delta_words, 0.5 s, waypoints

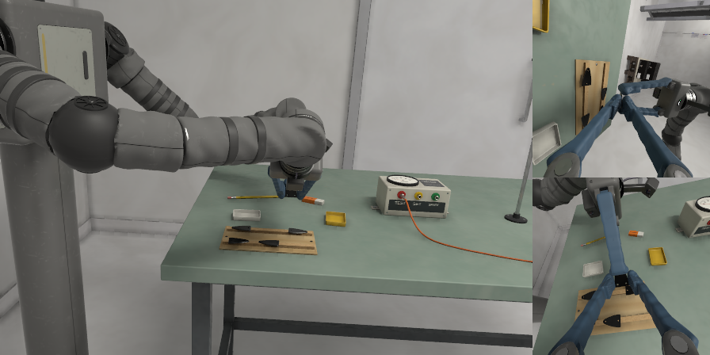R 71 303 912, 2 64 77, 100 0 -3, 26. L 71 295 938, -2 50 -87, -1 -87 -50, 1. Camera 416, 1 29 96, 100 -5 0

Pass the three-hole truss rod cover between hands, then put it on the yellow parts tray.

R near 1 tipaway 0 open 16 L away 1 tipaway 0 close 1
